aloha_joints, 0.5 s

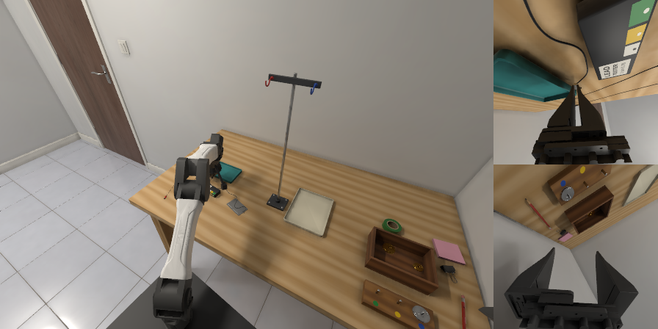R joints -11 -12 124 21 68 23, 421 -288 999, 74 24 -63, 17 83 53, 75. L joints -32 64 45 41 112 33, 545 650 824, 20 56 -81, -95 32 -1, 5. Camera 23 51 1518, 63 46 -62, 59 -81 0
[-0.557, 1.121, 0.782, 0.718, 1.949, 0.584, 0.07, -0.195, -0.211, 2.168, 0.360, 1.179, 0.404, 1.00]

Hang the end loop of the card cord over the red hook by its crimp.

[-0.548, 0.584, 1.461, 0.255, 1.857, 0.431, 0.00, -0.195, -0.211, 2.168, 0.360, 1.179, 0.404, 1.00]
